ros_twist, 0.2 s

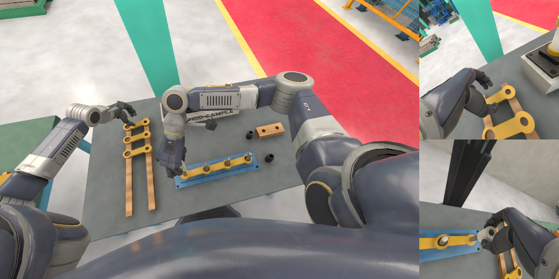R 279 65 147, 0 0 -100, -90 43 0, 24, tips 15 25 124, 24 64 126, 6 66 125, -10 43 56, -22 42 51. L 568 279 69, 2 -24 -97, -100 -8 0, 43, tips 15 -18 124, 23 -75 125, 6 -76 125, -10 -40 66, -21 -39 60. Base. Head -9 62. Camera 97 -8 661, 46 -7 -88, -16 -99 0

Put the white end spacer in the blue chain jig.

right_twist: {linear: {x: -0.002, y: -0.004, z: -0.038}, angular: {x: 0.00, y: 0.05, z: 0.00}}
right_gripper: {position: 0.010}
right_thumb: {thumb_x: 0.000, thumb_y: 0.000, thumb_z: 0.000}
right_index: {index_x: 0.000, index_y: 0.000, index_z: 0.000}
right_middle: {middle_x: 0.000, middle_y: 0.000, middle_z: 0.000}
right_ring: {ring_x: 0.000, ring_y: 0.000, ring_z: 0.000}
right_little: {little_x: 0.000, little_y: 0.000, little_z: 0.000}
left_twist: {linear: {x: 0.000, y: 0.000, z: 0.000}, angular: {x: 0.00, y: 0.00, z: 0.00}}
left_gripper: {position: 0.043}
left_thumb: {thumb_x: 0.000, thumb_y: 0.000, thumb_z: 0.000}
left_index: {index_x: 0.000, index_y: 0.000, index_z: 0.000}
left_middle: {middle_x: 0.000, middle_y: 0.000, middle_z: 0.000}
left_ring: {ring_x: 0.000, ring_y: 0.000, ring_z: 0.000}
left_little: {little_x: 0.000, little_y: 0.000, little_z: 0.000}
cmd_vel: {linear: {x: 0.000, y: 0.000}, angular: {z: 0.00}}
head: {pan: 0.00, tilt: 0.00}
